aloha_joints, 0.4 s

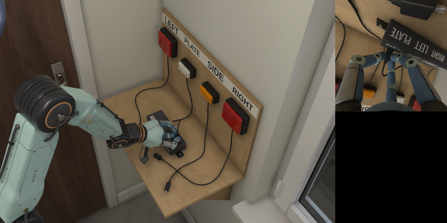R joints -20 12 130 29 -34 -105, 520 139 64, 84 6 -54, -3 100 7, 5, tips 0 -21 145, 6 2 147, -2 2 145. Torso joints 164. Base. Camera 108 -615 1109, 31 60 -73, 89 -46 0
[-0.356, 0.213, 2.277, 0.506, -0.585, -1.827, 0.03, 0.000, -0.021, 0.145, 0.006, 0.002, 0.147, -0.002, 0.002, 0.145, 0.164, 0.000, 0.000, 0.000]

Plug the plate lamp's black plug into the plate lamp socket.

[-0.356, 0.213, 2.275, 0.504, -0.585, -1.827, 0.17, 0.000, -0.046, 0.143, 0.007, 0.004, 0.147, -0.007, 0.004, 0.146, 0.164, 0.000, 0.000, 0.000]
